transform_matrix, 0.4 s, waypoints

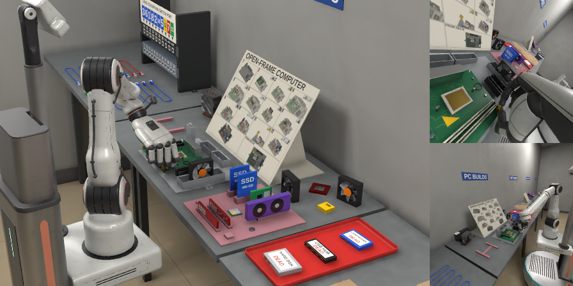R 362 197 824, 2 -6 -100, 25 -97 6, 0, tips 20 50 154, 28 79 156, 9 63 99, -14 59 88, -31 58 80. Base. Camera -632 -1629 1888, 50 76 -42, 83 -55 0
matrix: 0.968 0.251 0.019 0.362 0.251 -0.966 -0.060 0.197 0.003 0.063 -0.998 0.824; gripper: 0.000; thumb: 0.020 0.050 0.154; index: 0.028 0.079 0.156; middle: 0.009 0.063 0.099; ring: -0.014 0.059 0.088; little: -0.031 0.058 0.080
base: 0.000 0.000 0.000

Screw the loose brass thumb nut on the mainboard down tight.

matrix: 0.968 0.252 0.019 0.363 0.252 -0.966 -0.061 0.197 0.003 0.064 -0.998 0.823; gripper: 0.005; thumb: 0.015 0.047 0.155; index: 0.034 0.083 0.156; middle: 0.009 0.063 0.098; ring: -0.014 0.059 0.087
